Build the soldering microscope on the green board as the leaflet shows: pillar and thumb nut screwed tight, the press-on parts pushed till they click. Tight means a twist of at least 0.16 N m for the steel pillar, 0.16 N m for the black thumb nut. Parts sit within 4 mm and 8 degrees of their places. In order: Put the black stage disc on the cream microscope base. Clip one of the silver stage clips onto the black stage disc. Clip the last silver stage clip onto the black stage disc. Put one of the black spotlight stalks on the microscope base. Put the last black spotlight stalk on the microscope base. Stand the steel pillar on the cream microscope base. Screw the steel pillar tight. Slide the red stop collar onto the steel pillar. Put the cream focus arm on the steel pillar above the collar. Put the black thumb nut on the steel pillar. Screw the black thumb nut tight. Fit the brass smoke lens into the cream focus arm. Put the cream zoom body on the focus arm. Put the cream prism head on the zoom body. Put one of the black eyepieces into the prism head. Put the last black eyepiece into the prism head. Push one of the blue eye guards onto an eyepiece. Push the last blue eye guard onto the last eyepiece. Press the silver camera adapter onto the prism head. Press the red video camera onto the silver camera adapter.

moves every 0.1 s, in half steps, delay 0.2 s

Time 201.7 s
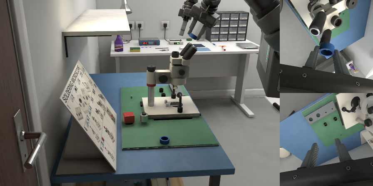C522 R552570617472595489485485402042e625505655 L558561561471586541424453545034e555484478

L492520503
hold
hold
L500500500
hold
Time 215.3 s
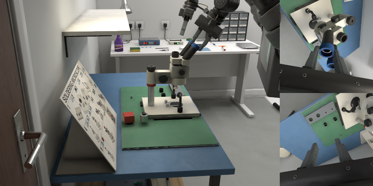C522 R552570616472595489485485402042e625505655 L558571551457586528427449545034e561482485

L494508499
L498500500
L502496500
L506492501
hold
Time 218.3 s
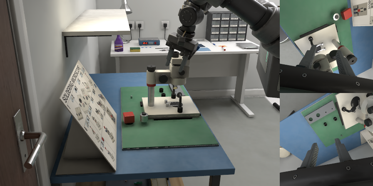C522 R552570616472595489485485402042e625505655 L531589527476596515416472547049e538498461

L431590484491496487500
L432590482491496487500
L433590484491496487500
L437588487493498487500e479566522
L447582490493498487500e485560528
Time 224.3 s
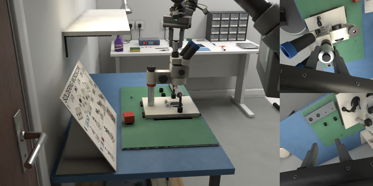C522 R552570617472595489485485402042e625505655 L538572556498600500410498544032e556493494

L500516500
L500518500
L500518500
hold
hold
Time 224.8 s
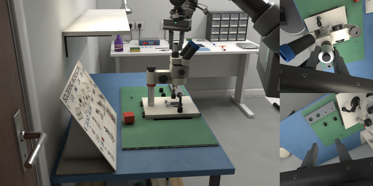C522 R552570616472595489485485402042e625505655 L538575556498600500410498544032e554494494

hold
L500512500
L500516500
L500518500
L500518500
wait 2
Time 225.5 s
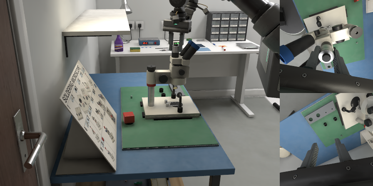C522 R552570616472595489485485402042e625505655 L538576556497600500410498544032e553495494

L500506500
L500500500
L500496500
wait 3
L500496500500500500512
hold
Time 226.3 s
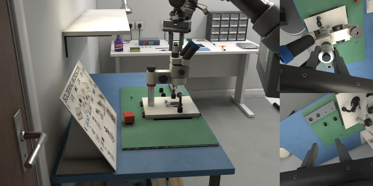C522 R552570617472595489485485402042e625505655 L538576556498600500410498544032e553495494

hold
hold
hold
hold
L502488500
L502468500
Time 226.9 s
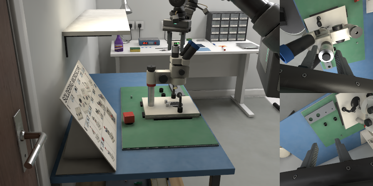C522 R552570617472595489485485402042e625505655 L538576556498600500410498544044e554495495

L502450500
L502442498
L487444488500506500500
L457446469500516500500
L431472452500524500500
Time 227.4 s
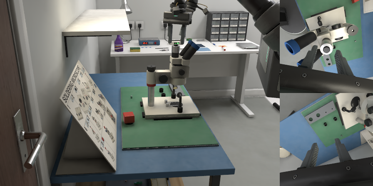C522 R552570617472595489485485402042e625505655 L538566556498600500410498544044e557491495

L418510442500526500500
L416550442500528500500
L421572448500528500500e453526468
L431586454498528500515
L440590459498528500500
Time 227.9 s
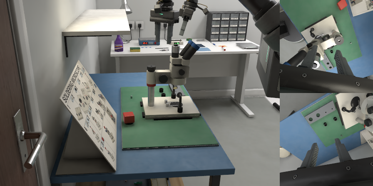C522 R552570616472595489485485402042e625505655 L521567544498600500421498561044e555489488

L444594461500528500500
L444598461500528500500
L446598463500528500500e448564482
L448600466500528500500e446576482
L448600466500528500500e444586479
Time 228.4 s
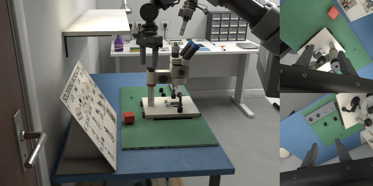C522 R552570617472595489485485402042e625505655 L507590535499600500438500578059e543500482

L448600466500528500500e452588484
L450598466500526500500e459586487
L451598468500526500500e465590490
L455592471500528500500e471586491
L461582475500528500500e480574498
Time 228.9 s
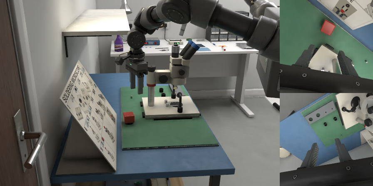C522 R552570617472595489485485402042e625506655 L494614526500600500458500591059e531520479

L472570483500526500500e486564498
L485552490500520502500e492544501
L494532497500512502500e496524500
L498514498e500508504
hold
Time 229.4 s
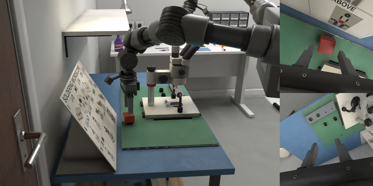C522 R551570617472595489485485402042e625505655 L487631522500600500477500597059e526538478

hold
hold
L500522502
L500544502502502500500e496542502
L500554500
L498544500
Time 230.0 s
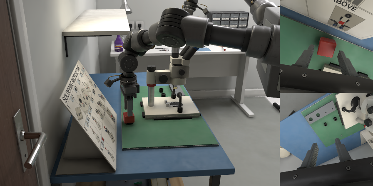C522 R552570617472595489485485402042e625505655 L487635522500600500478500598059e526539479

L500526500500500500500
L502512500
hold
hold
hold
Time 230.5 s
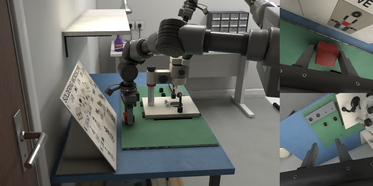C522 R552570617472595489485485402042e625505655 L487643522500600500479500598059e525547479

L500500500500500500473
hold
hold
hold
hold
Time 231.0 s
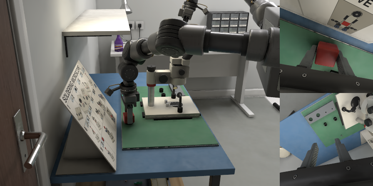C522 R552570617472595489485485402042e625505655 L487643522500600500479500598044e525547479

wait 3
L500488500
L500472500
L507444505500502500500
L517422510
L528404517500504500500
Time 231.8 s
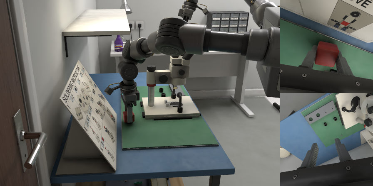C522 R551570617472595489485485402042e625505655 L487641522500600500479500598043e525546479

L538398523500504500500
L543396525500504500500
L545398525500504500500
L545398527
L547398532500504498500e530428516
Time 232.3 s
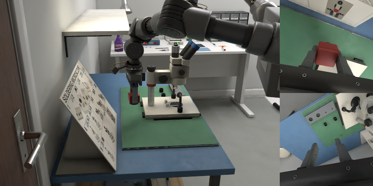C522 R552570617472595489485485402042e625505655 L493619526499600501482499598043e527530477

L546398534498504498500e542418519
L549402532498504500500e544422523
L550400534500504500500e548420522
L552404534500504500500e552426522
L554406537500506500500e555432527
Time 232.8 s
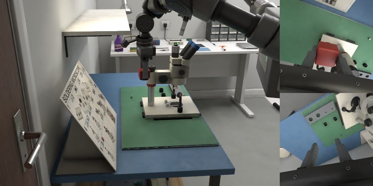C522 R552570617472595489485485402042e625505655 L504595534499600500485500599043e535512480

L560410541e555440529
L563416544500504500500e561440531
L567422546500504500500e564446534
L571432547500504500500e562456536
L577442549500504500500
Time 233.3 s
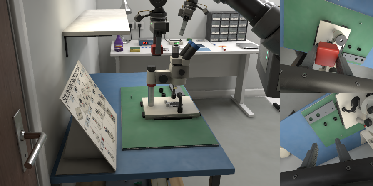C522 R552570617472595489485485402042e625505655 L518572543499600500489500599043e548496486

L571464547500504500500
L564488540500504500500
L541512525
L519522512500502500500
L506518503
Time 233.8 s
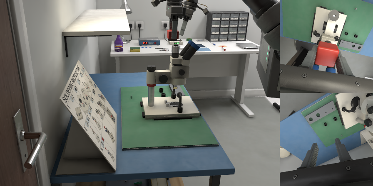C522 R552570617472595489485485402042e625505654 L535561555498600500492500600043e560488494

hold
hold
hold
L500502500500502500500
L500506502
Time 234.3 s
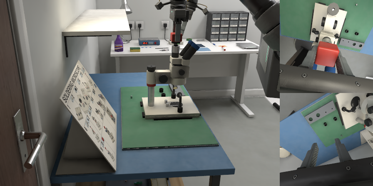C522 R551570617472595489485485402042e625505655 L538564556498600500493500600043e559490494

L500510500500502502500
L500510500
L500510500
L500510500
L500508500
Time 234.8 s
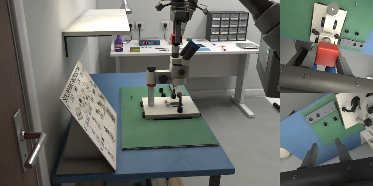C522 R552570617472595489485485402042e625506655 L538566556498600500494500600043e558490495

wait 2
L500512500
L500520500
L500524500
L498528500
hold
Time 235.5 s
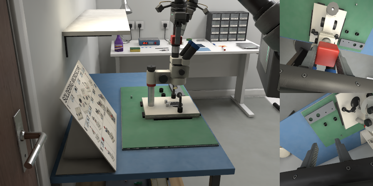C522 R552570616472595489485485402042e625505655 L538567556497600500494499600043e557491494

hold
hold
L500514500
L500502500
L500498500
L500496500
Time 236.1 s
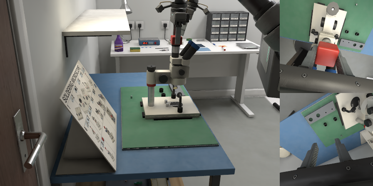C522 R552570616472595489485485402042e625506655 L538567556497600500494499600043e557491494

hold
hold
hold
L500496500500500500511
hold
hold
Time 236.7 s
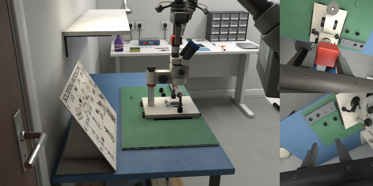C522 R552570617472595489485485402042e625505654 L538567556498600500494500600043e557491495

hold
L500498500
L500480500
L502460500
L502444500e536470498
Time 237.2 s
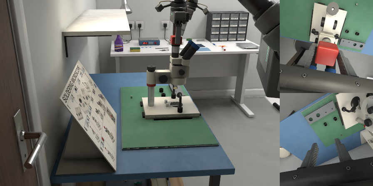C522 R552570617472595489485485402042e625505655 L538566556498600500494500600054e558491495

L505444495e543462497
L507440475e537456476
L510440451
L512456431
L513476421
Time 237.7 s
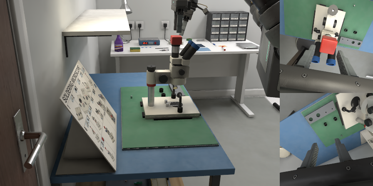C522 R552570617472595489485485402042e625505655 L539553554498600500494500600054e566484494

L513494425
L509500437
L508504453
L506506468
L504504482
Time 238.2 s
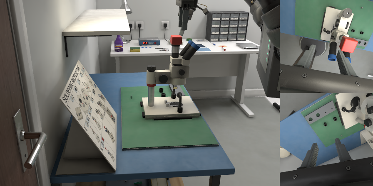C522 R552570616472595489485485402042e625505655 L542549537498600500494500600054e563477476

hold
hold
hold
hold
hold
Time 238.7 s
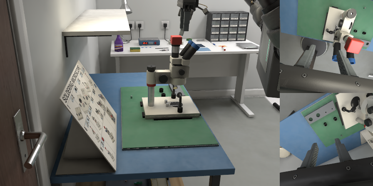C522 R552570617472595489485485402042e625505655 L542550534498600500494500600054e562477471

hold
hold
hold
hold
hold
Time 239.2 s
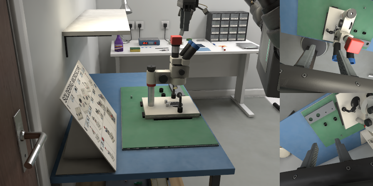C522 R552570617472595489485485402042e625505655 L542550534498600500494500600054e562477471

hold
hold
hold
hold
hold
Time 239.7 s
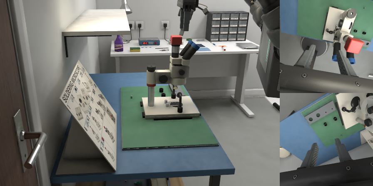C522 R552570617472595489485485402042e625505655 L542550534498600500494500600054e562477471

done
